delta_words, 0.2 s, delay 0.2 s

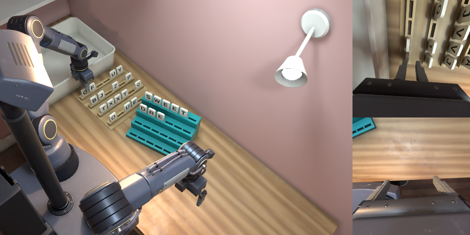R 97 1060 489, 0 100 0, 75 0 -67, 110. L -354 1251 1097, 1 100 0, 73 -1 -69, 21. Base. Camera 1342, 5 80 60, 100 -6 0

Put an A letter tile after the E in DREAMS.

R right 0 L left 11 down 8 away 7 tipaway 0 B500500500
